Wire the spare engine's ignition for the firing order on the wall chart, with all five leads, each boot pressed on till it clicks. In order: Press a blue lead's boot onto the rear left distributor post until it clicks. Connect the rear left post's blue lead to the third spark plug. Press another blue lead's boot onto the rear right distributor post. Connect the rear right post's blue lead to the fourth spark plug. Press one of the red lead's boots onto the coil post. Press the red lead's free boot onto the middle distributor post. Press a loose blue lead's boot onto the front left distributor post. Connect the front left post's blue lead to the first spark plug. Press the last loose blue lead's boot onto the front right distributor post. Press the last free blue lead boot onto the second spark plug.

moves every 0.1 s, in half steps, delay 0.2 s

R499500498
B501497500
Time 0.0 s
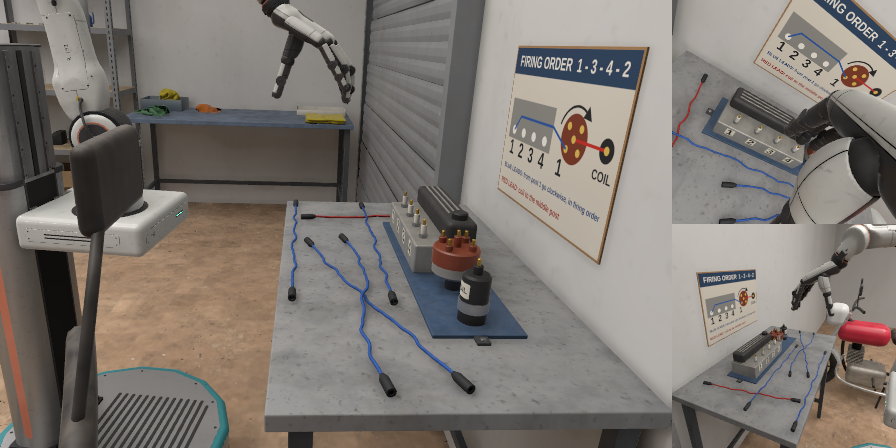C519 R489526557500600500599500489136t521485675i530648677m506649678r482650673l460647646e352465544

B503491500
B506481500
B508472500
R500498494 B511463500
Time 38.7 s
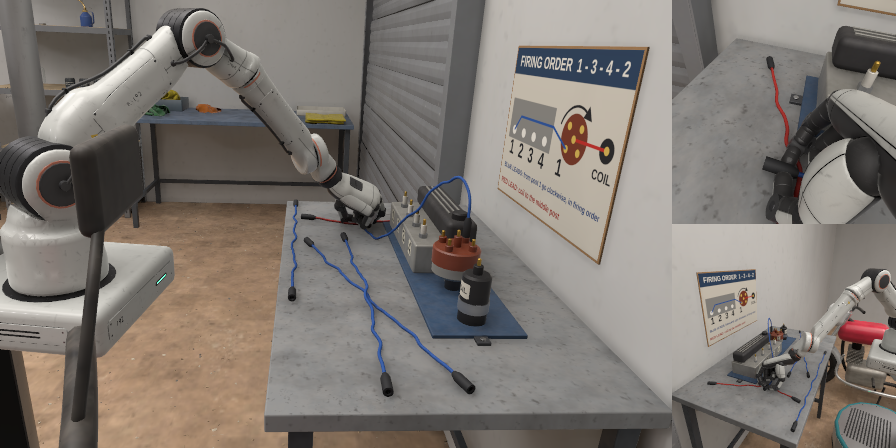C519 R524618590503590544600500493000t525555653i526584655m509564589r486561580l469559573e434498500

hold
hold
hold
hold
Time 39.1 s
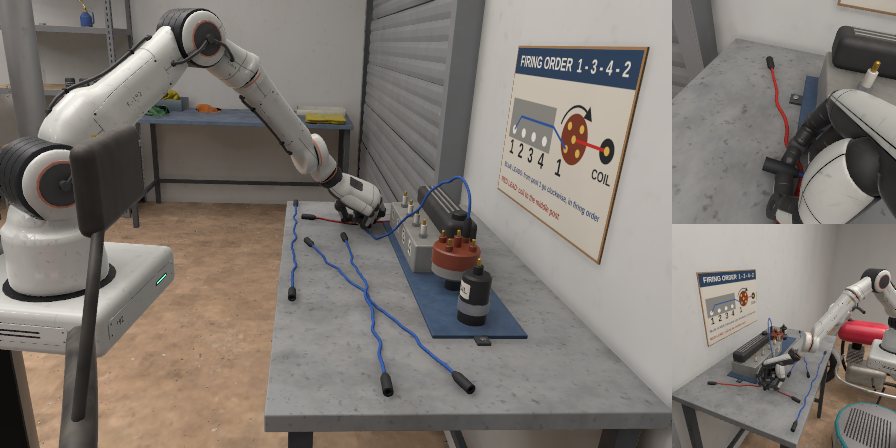C519 R524619590503590544600500493000t525556653i526584655m509564589r486561580l469559573e434498500

hold
R494492496500498500500
R491474493497496497500
R484452487489492489500
R479434480482486481500
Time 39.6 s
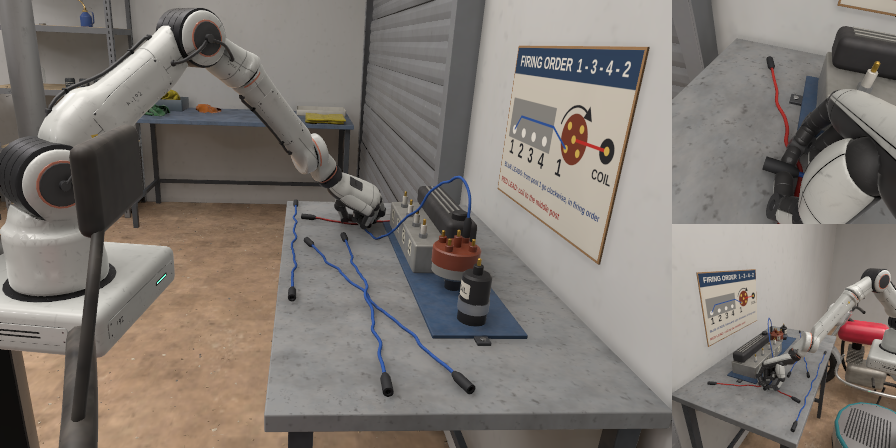C519 R524618590503590543600500493000t525556653i526584655m509564589r486561580l469559573e433498499

R472428468475478475500
R469426461469474471500
R473432455466474468500
R480438450466472468500
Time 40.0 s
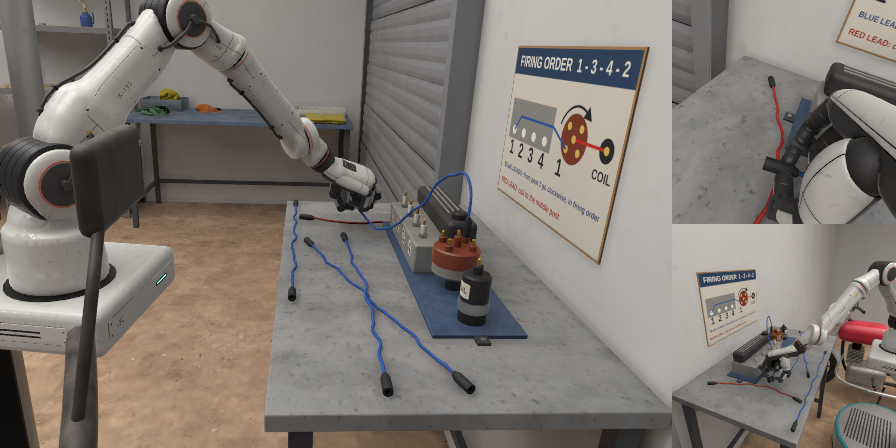C519 R520606585511594533599487505000t525556653i526585655m509564589r486561580l469559573e427489495

R487446447466472468500
R493450445466472468500
R499456444466472468500
R509460442466472468500
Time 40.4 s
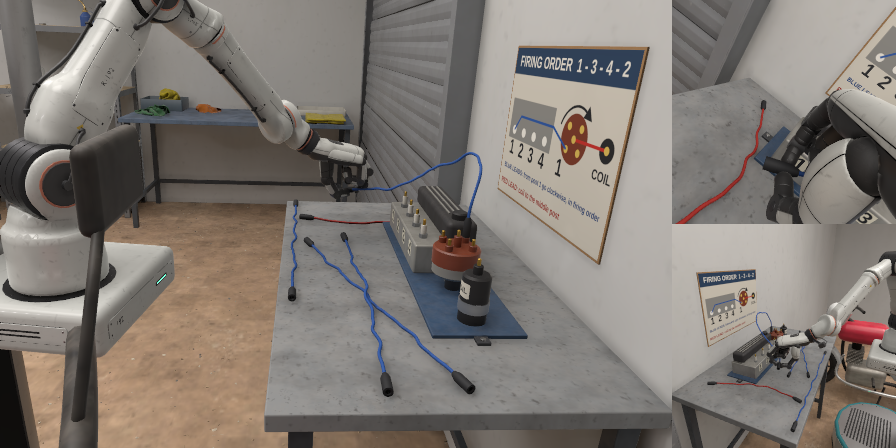C519 R517592574530595513590468530000t525555653i525585656m509564589r486561580l469559573e418479486

R516466442468472468500
R522470442468472468500
R530474441468474468500
R538478439468474468500
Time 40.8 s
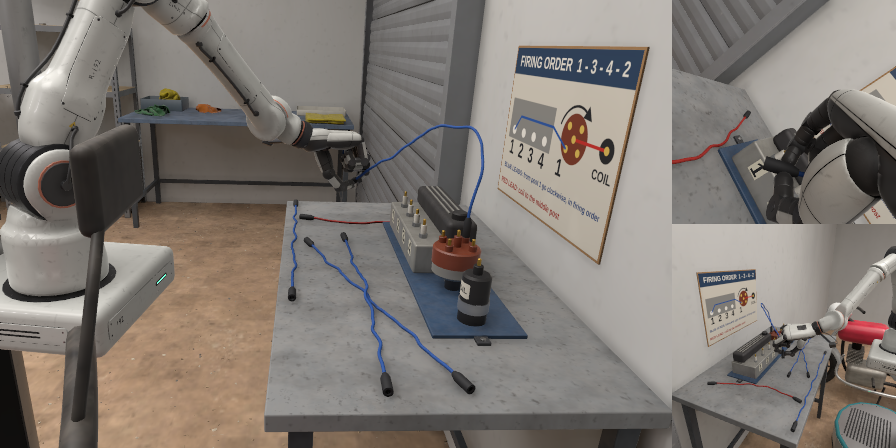C519 R520583562552586498570459558000t525555654i525585656m509564589r486561580l469559573e413474478

R544482444468474468500
R549486444468472468500
R555492448468472470500
R561496448468474470500
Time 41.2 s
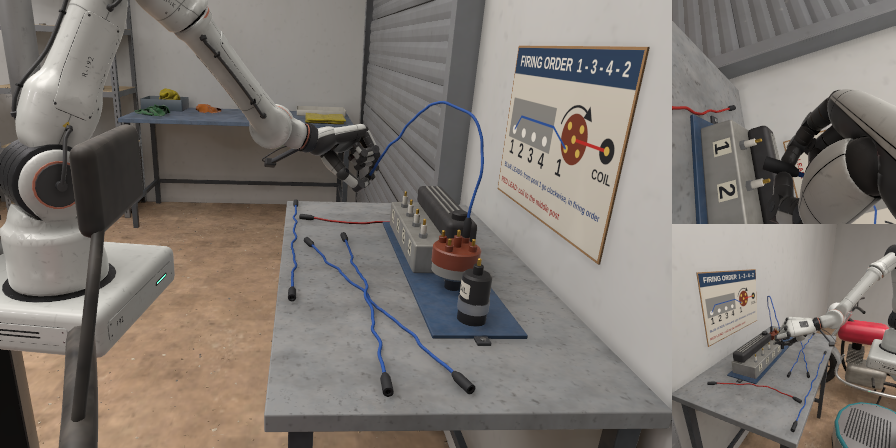C519 R529577549572568491546462580000t525555654i525585656m509564589r486561580l469559573e414472473

R567502452470476469500
R569506457472476473500
R562514467476480477500
R551516475484484483500
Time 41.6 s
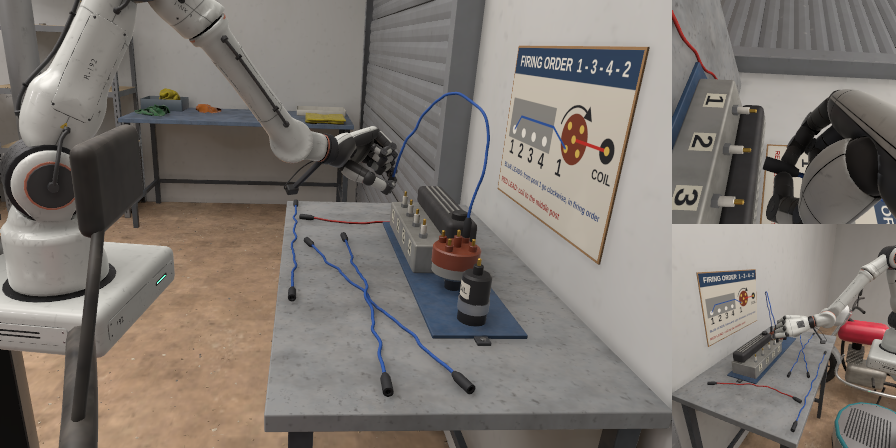C519 R543575538588547493520476595000t525555654i525585656m509564589r486561580l469559573e421474470

R537516485491490488500
R524512490
R509506496499500498500
hold
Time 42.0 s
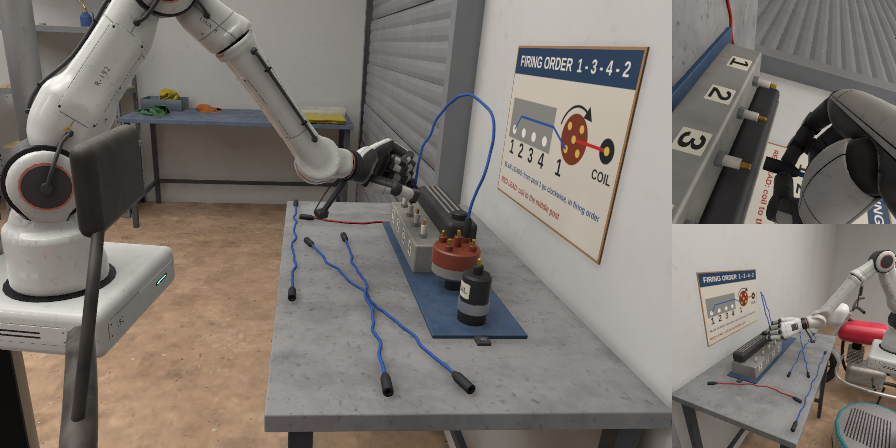C519 R555578533594535499506488599000t525555654i525585656m509564589r486561580l469559573e431479469

hold
hold
hold
hold
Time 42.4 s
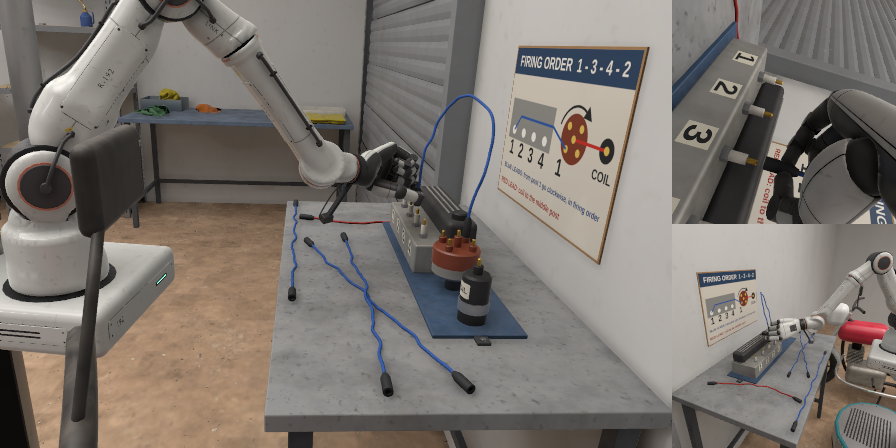C519 R556579533594534499506488599000t525555654i525585656m509564589r486561580l469559573e433480470

hold
R500496496499500498500
R502498495499500496500
R500502496499500496500
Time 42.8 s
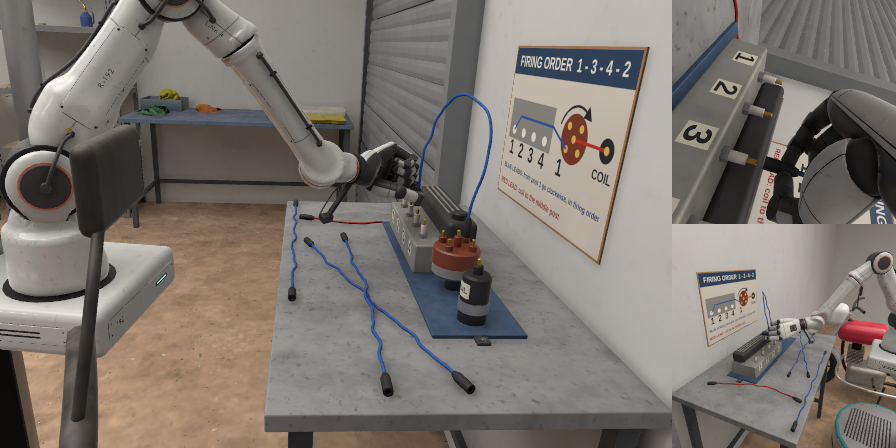C519 R556579533594534499506488599000t525555654i525585656m509564589r486561580l469559573e433480470

R497504499
R497508499
R497510499
R499512496
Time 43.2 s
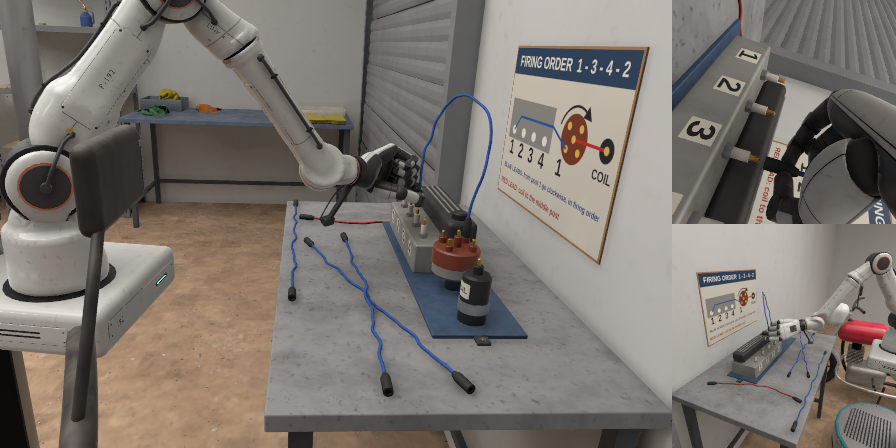C519 R557580533595532498505489599000t525555654i525585656m509564589r486561580l469559573e434480470

R497512499
R497510497
R497510497
R497510497503500501500
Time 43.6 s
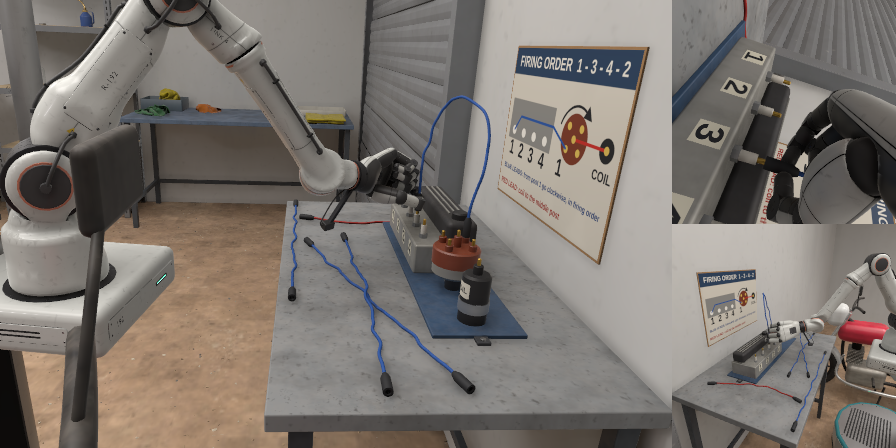C519 R557582533595532498505489599000t524555653i525585656m509564589r486561580l469559573e435482471

R499510496
R496512495502500499500
R496514495502500499500
R497516497
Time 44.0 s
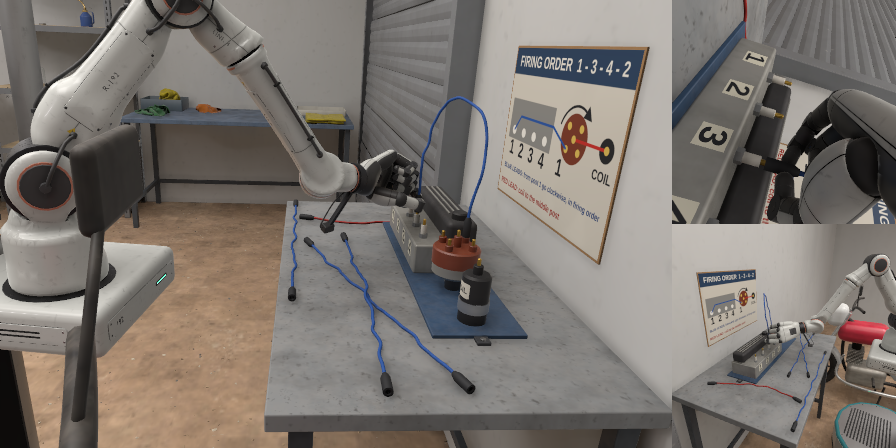C519 R557583533595532499505488599000t524555653i525586656m509564589r486561580l469559573e436482471

R498518494501500502500
R496520495
R496522495501500502500
R498518494
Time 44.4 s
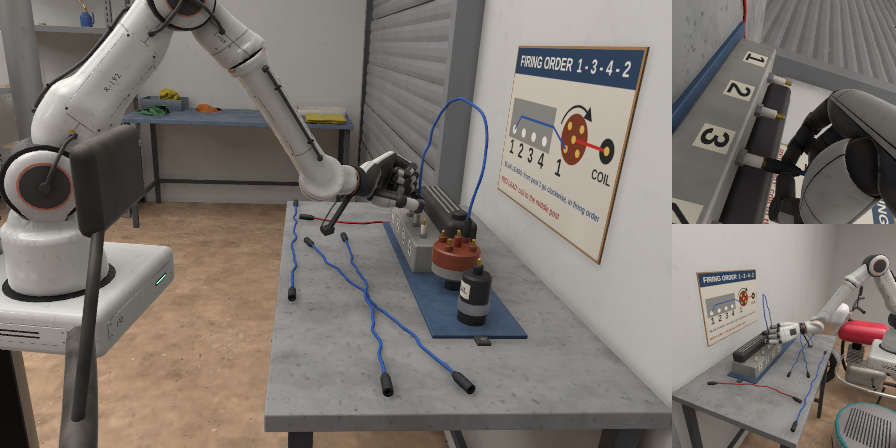C519 R557584533595532500505486599000t523556653i525586656m509564589r486561580l469559573e437483471

R498518494
hold
R496518495
Rt506517492
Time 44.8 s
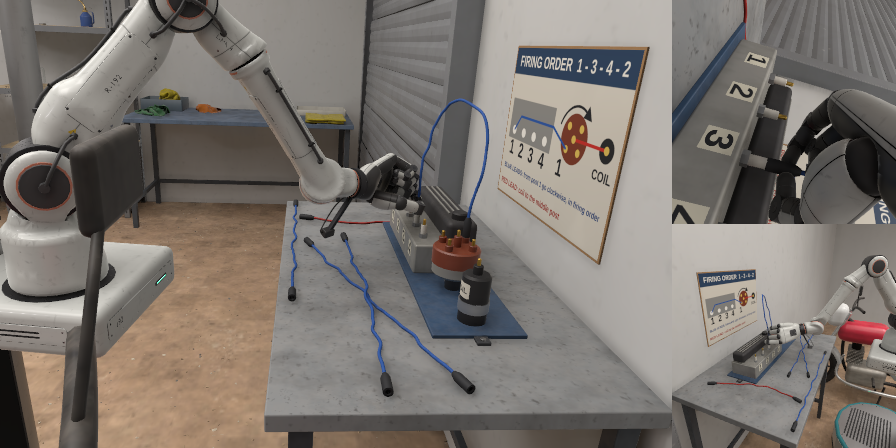C519 R557585533595532500505485599000t522556653i525586656m509564589r486561580l469559573e438484472

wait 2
R497508497t503509497i502490496
R497498499t499500500i500499500
R497498499t500499500i500501500
R499498498499500498500t500499499
R499496498t500499499i500501499
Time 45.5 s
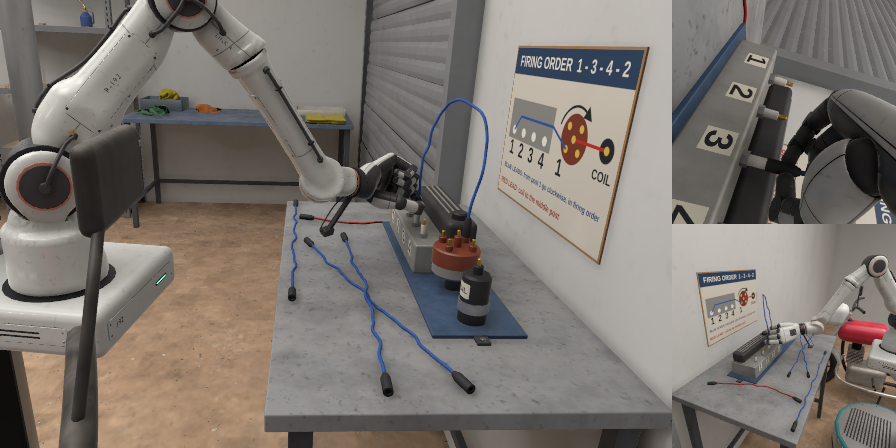C519 R557585533594533500505485599000t522555653i525587656m509564589r486561580l469559573e437483471

Rt500498500i500502500
Rt500497500i499503500
hold
Rt501496501i500499500m500499505r500499502l501498503
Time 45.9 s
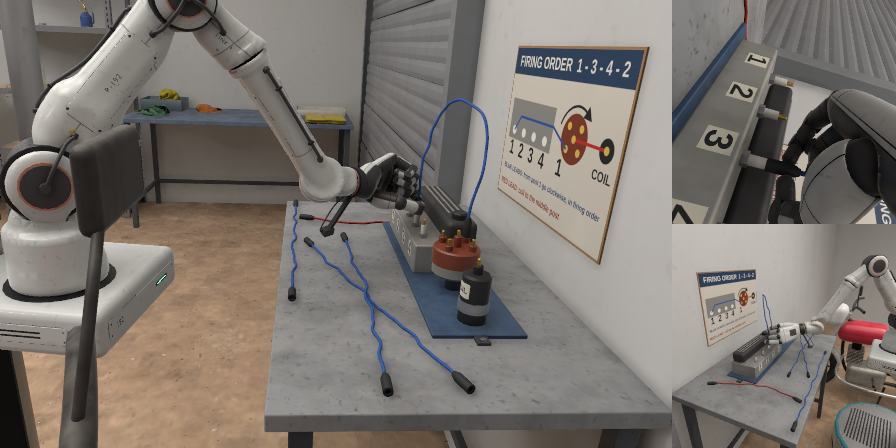C519 R557585533595532500505486599003t522552653i525589656m509564589r486561580l469559573e437483471

Rt502495501m500498510r501495505l501496504
R497496497t502494501i500501500m500498510r500497508l501498507
R484492493t501494501m500500508r500499505l500500505
R471486486497498503500i500502500m500500506r500500503l500500503
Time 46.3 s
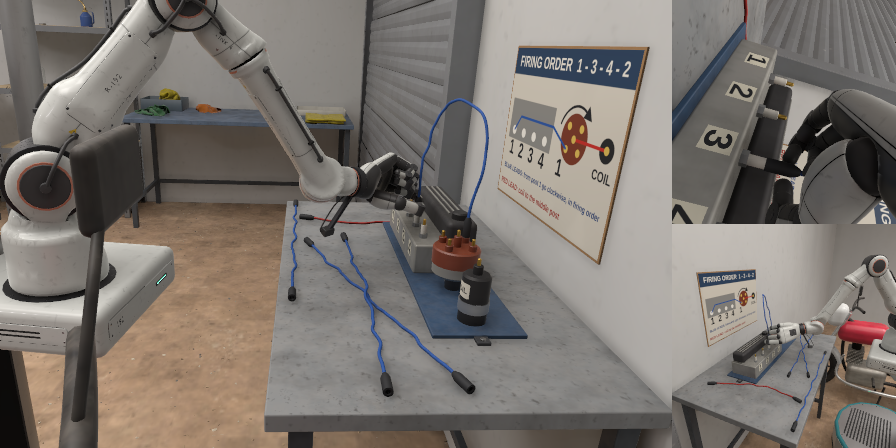C519 R557585533595532500505486599007t523547654i525589656m509562597r486557584l470556576e437483471

R461480466491492510500r500500503l500500502
R460480447485486517500l500500502
R467486440484486519500m499501501r500500503l501500502
R478492440484486519500r500500503l501500502
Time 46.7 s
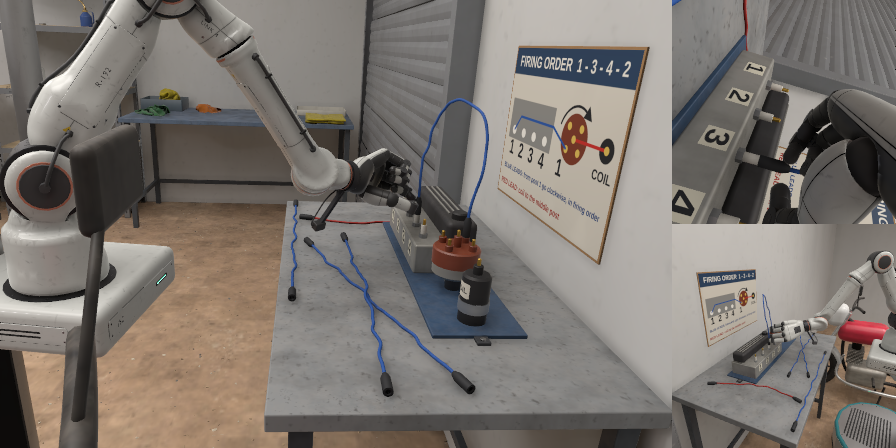C519 R551582528593537502502490600013t524542654i525592656m509561604r486557590l469556581e432479468

R483494440485488521500r500500503l501500502
R484494439485488521500
R487494441484488519500
R489496440484488519500
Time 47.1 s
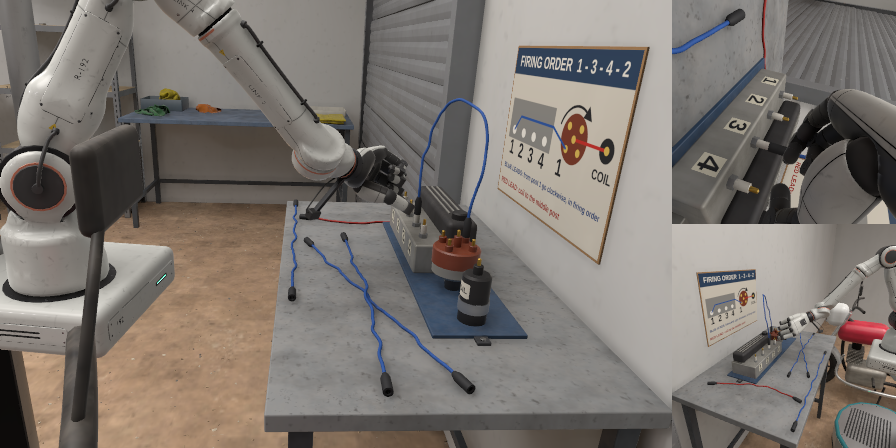C519 R545581516587549507491502600014t524542655i525592656m508562605r486557593l470556584e424473459

R491496441484488519500
R489498435482488520500
R490498433481486523500
R491500428480484525500l500499501
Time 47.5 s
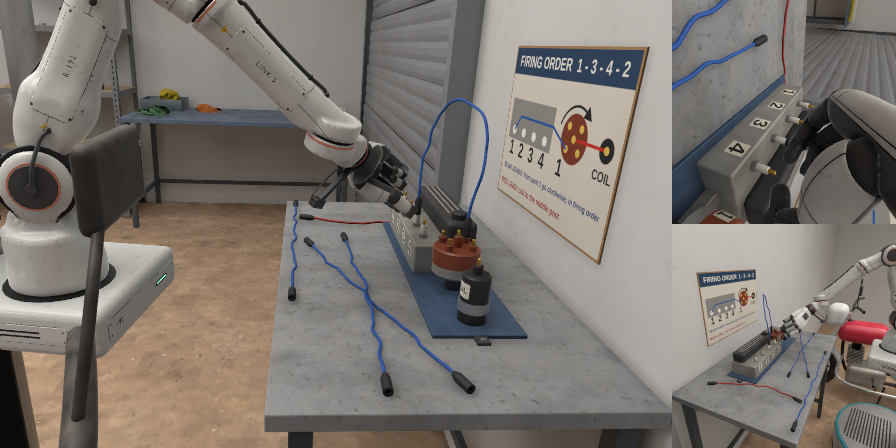C519 R542581504579561509479512597014t524542655i525592656m508562605r486557594l470556584e421471454

R491502418475482529500
R489504408472480533500
R489508403470478533500
R490510400468478534500
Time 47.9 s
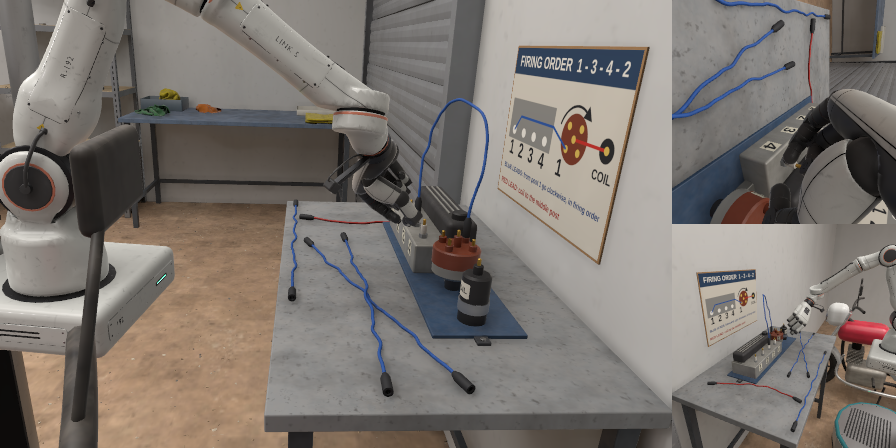C519 R539582488565576508463522590014t524542655i525592656m508562605r486557594l470555585e422471450

R491510402468478534500
R492512404468478534500
R492516404468478534500
R490518405468478534500
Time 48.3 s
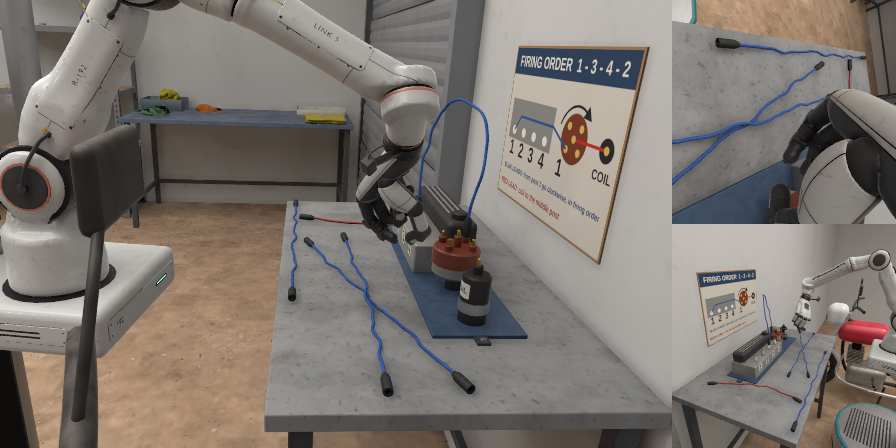C519 R535585466543590500441528576014t524542655i525592656m508562605r486557594l470555585e433476447

R490520405468478532500
R489522408468476532500
R489526408468476532500
R490530409470476532500
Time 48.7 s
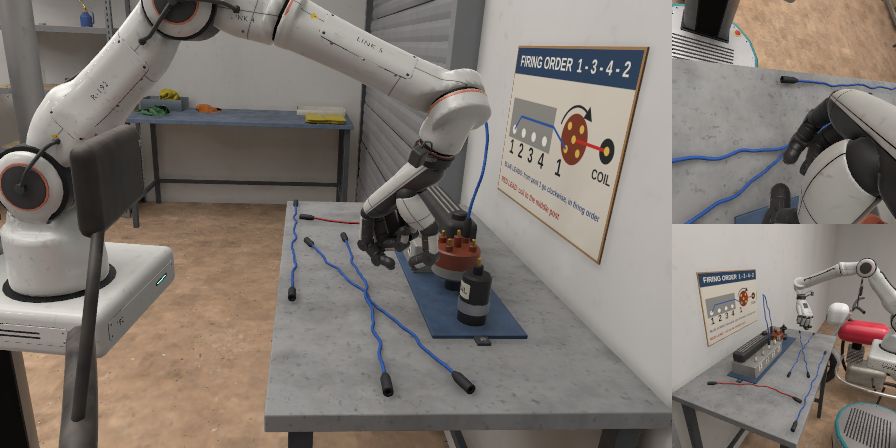C519 R532589445522597486422526557014t524542655i525592656m508562605r486557594l470555585e446486445

R489536408468476532500
R487542408468478532500
R485548415469478530500
R485550424472480526500
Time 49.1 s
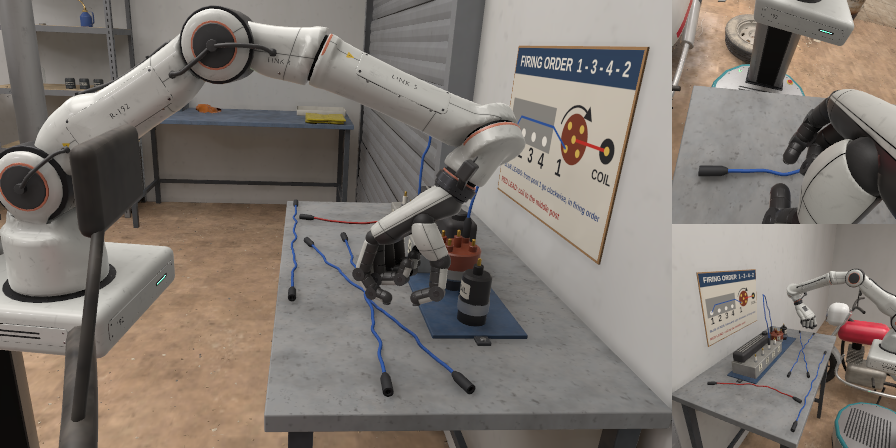C519 R529596424503595468408515537014t524542655i525592656m508562605r486557594l470555585e459500443

R484548439477482522500
R486546454481486516500
R488538475488492509500
R491528488494496502500
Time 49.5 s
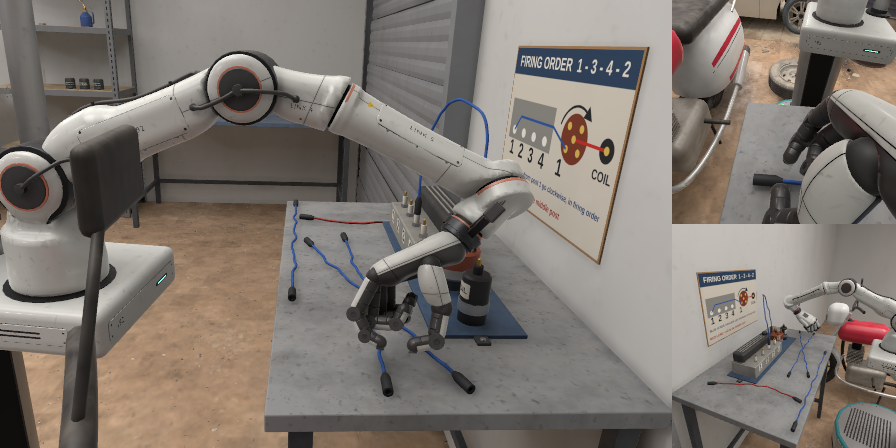C519 R525606408491587451402502522014t524542655i525592656m508562605r486557594l470555585e467514443

R494514496
hold
hold
hold
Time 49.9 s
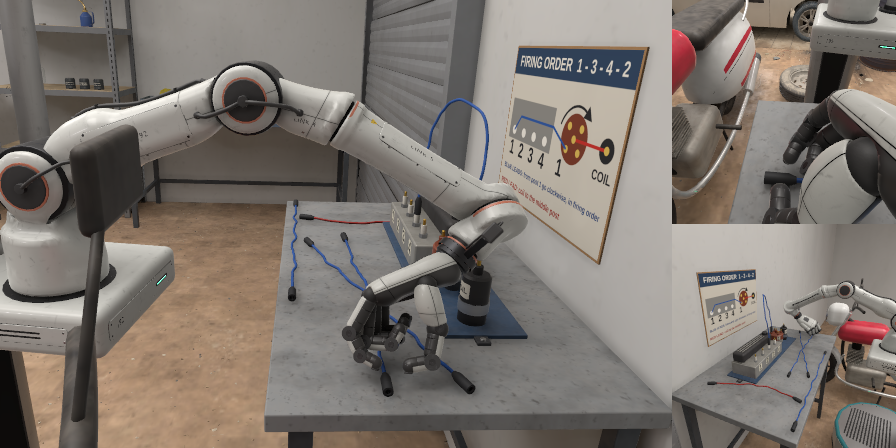C519 R524611406490585448402500519014t524542655i525592656m508562605r486557594l470555585e469518443

hold
hold
hold
R498500501
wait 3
R496500500
R493502499
R490502497
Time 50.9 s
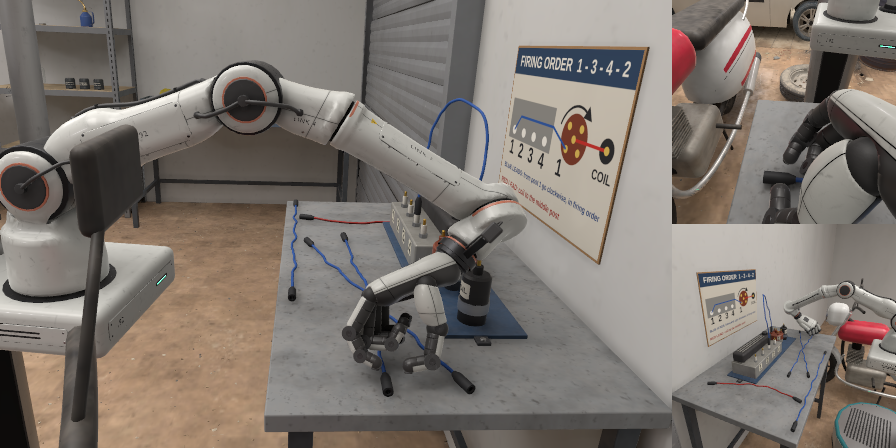C519 R524611406490585448402500519014t524542655i525592656m508562605r486557594l470555585e469518443

R490502497501498502500
R490504497
R490504497
R492504497
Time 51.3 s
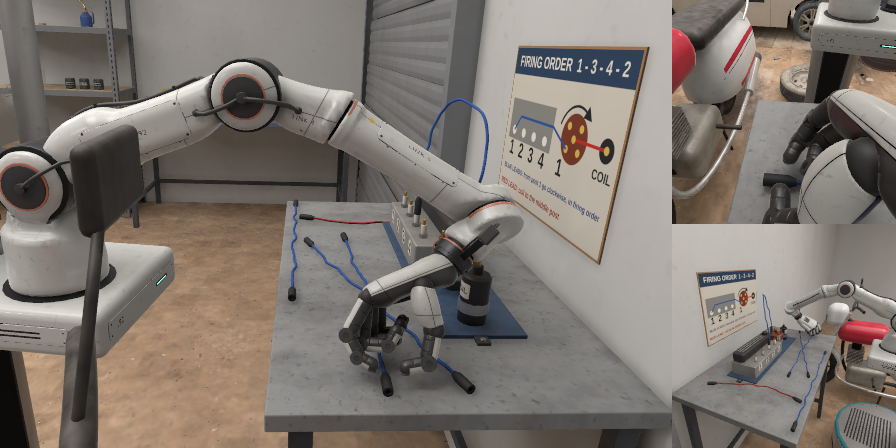C519 R522612406490585448402500519014t524542655i525592656m508562605r486557594l470555585e468517443

R495508498
R497510499
R498510501
R498510501
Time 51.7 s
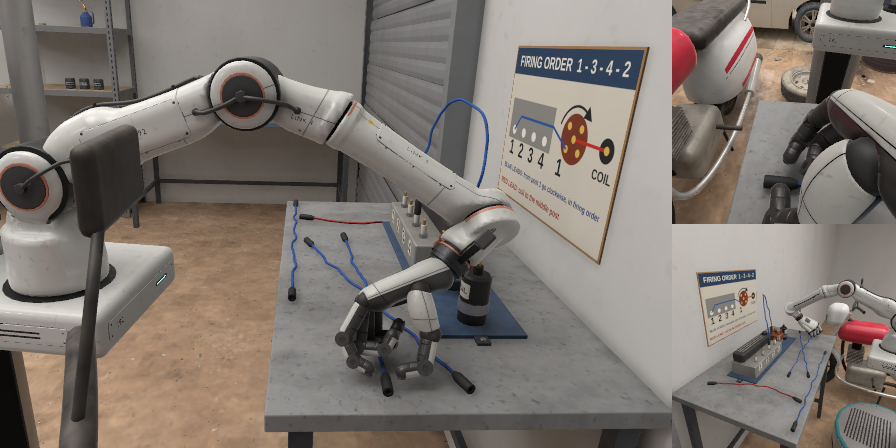C519 R521614405490585448402500518014t524542655i525592656m508562605r486557594l470555585e468517443

R497510499
R499508498
R499508498
R498508501
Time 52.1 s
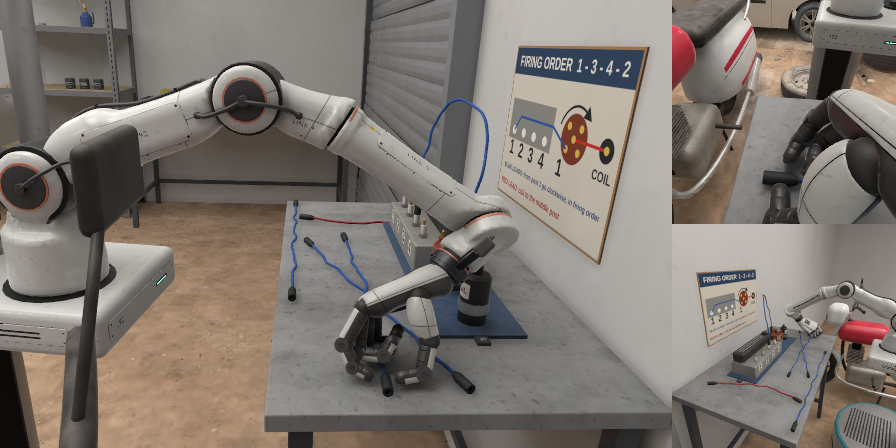C519 R521616405490585448402499518014t524542655i525592656m508562605r486557594l470555585e469518443

R498508501t500499500
R497498499
R497498499t500499501
Ri499500501
